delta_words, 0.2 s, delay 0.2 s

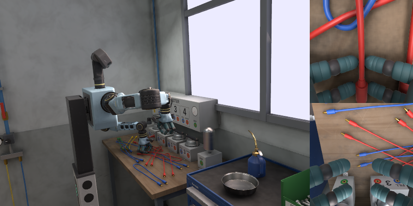R 37 434 1357, -1 100 0, -43 0 90, 23, tips 19 -20 109, 19 20 109, -19 20 109, -19 -20 109. L -118 682 1696, 6 100 -5, -60 0 -80, 6, tips 19 11 109, 19 -11 109, -19 -13 107, -19 14 107. Base. Camera 674, -1 17 99, 100 7 0

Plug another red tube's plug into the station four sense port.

R right 0 tipaway 0 open 1t500500500i500500500m500500500r500500500 L down 4 tipaway 0 close 6t500496500i500505500m500497502r500503502 B500500500
